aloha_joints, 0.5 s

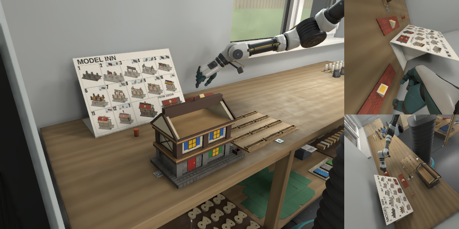R joints 5 47 66 47 -30 -47, 452 -650 71, 18 -52 -83, 95 31 0, 26, tips 15 18 124, 15 75 125, 6 43 74, -10 40 66, -21 39 60. Torso joints 463. Base. Camera 875 408 400, -22 -89 -40, -97 25 -2
[0.081, 0.815, 1.158, 0.823, -0.515, -0.814, 0.27, 0.015, 0.018, 0.124, 0.015, 0.075, 0.125, 0.006, 0.043, 0.074, -0.010, 0.040, 0.066, -0.021, 0.039, 0.060, 0.463, 0.000, 0.000, 0.000]

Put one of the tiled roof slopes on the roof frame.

[0.120, 0.785, 1.074, 0.890, -0.484, -0.953, 0.27, 0.015, 0.018, 0.124, 0.016, 0.076, 0.125, 0.007, 0.044, 0.074, -0.010, 0.040, 0.066, -0.021, 0.039, 0.060, 0.463, 0.000, 0.000, 0.000]
